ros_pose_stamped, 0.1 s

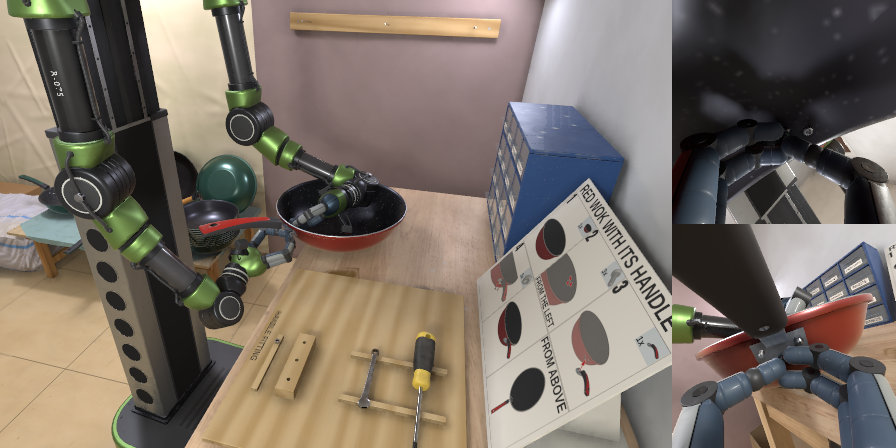R 315 33 928, 57 74 34, 82 -52 -24, 0, tips 0 -7 130, 12 9 131, -12 1 128. L 315 38 941, -63 -69 -34, 40 -67 62, 0, tips 0 7 128, 12 -10 131, -12 -3 128. Base. Camera 699 -742 1439, -29 82 -49, 94 34 2
right_pose: {position: {x: 0.3152, y: 0.0328, z: 0.9283}, orientation: {x: -0.544, y: -0.184, z: -0.681, w: 0.454}}
right_gripper: {position: 0.0000}
right_thumb: {thumb_x: 0.0000, thumb_y: -0.0072, thumb_z: 0.1298}
right_index: {index_x: 0.0115, index_y: 0.0085, index_z: 0.1310}
right_middle: {middle_x: -0.0115, middle_y: 0.0012, middle_z: 0.1283}
left_pose: {position: {x: 0.3151, y: 0.0380, z: 0.9414}, orientation: {x: 0.818, y: 0.046, z: -0.409, w: 0.401}}
left_gripper: {position: 0.0000}
left_thumb: {thumb_x: 0.0000, thumb_y: 0.0068, thumb_z: 0.1285}
left_index: {index_x: 0.0115, index_y: -0.0095, index_z: 0.1309}
left_middle: {middle_x: -0.0115, middle_y: -0.0031, middle_z: 0.1280}
base: {forward: 0.0000, left: 0.0000, turn_left: 0.000}

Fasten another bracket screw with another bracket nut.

right_pose: {position: {x: 0.3151, y: 0.0336, z: 0.9286}, orientation: {x: -0.544, y: -0.184, z: -0.681, w: 0.455}}
right_thumb: {thumb_x: 0.0000, thumb_y: -0.0002, thumb_z: 0.1254}
right_index: {index_x: 0.0115, index_y: -0.0014, index_z: 0.1254}
right_middle: {middle_x: -0.0115, middle_y: -0.0004, middle_z: 0.1274}
left_pose: {position: {x: 0.3161, y: 0.0379, z: 0.9401}, orientation: {x: 0.822, y: -0.006, z: -0.387, w: 0.419}}
left_thumb: {thumb_x: 0.0000, thumb_y: 0.0016, thumb_z: 0.1243}
left_index: {index_x: 0.0115, index_y: -0.0020, index_z: 0.1268}
left_middle: {middle_x: -0.0115, middle_y: -0.0019, middle_z: 0.1271}
